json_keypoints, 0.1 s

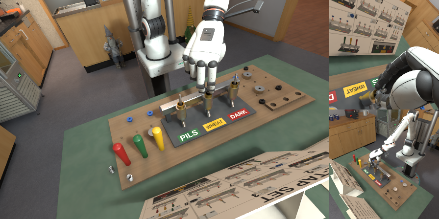R 646 -2 173, 0 0 -100, 66 -75 0, 7, tips 21 52 177, 34 79 178, 8 81 178, -14 58 86, -30 57 78. Base. Camera 1019 -261 518, -69 16 -70, 36 92 -14
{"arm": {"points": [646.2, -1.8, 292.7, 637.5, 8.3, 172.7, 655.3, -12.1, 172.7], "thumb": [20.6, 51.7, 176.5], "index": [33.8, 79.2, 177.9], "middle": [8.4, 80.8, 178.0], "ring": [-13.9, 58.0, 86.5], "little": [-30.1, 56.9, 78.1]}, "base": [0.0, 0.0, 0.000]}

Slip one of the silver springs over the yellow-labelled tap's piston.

{"arm": {"points": [646.4, -2.6, 284.0, 640.2, 4.9, 164.0, 653.4, -10.2, 164.1], "thumb": [21.3, 55.9, 175.4], "index": [33.0, 75.8, 176.8], "middle": [8.3, 79.2, 177.3], "ring": [-14.2, 58.5, 86.9], "little": [-29.5, 56.9, 78.0]}}
